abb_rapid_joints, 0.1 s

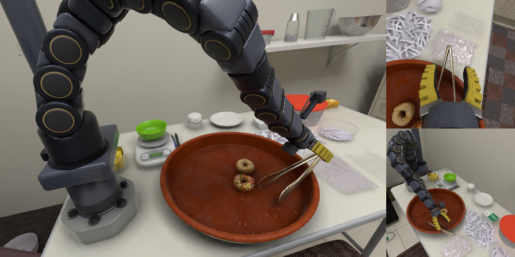R joints -10 15 37 25 -15 -4 120, 526 -62 109, 72 13 -68, 19 -98 2, 50. Camera 159 -369 395, 19 86 -47, 97 -25 -6
MoveAbsJ [-10.0,15.4,36.8,25.3,-15.2,-4.2,120.2], vmax, fine, tool0;
g_MoveTo 49.7;

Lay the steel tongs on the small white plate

MoveAbsJ [-16.4,17.2,37.2,23.1,-39.3,-3.8,147.9], vmax, fine, tool0;
g_MoveTo 48.1;
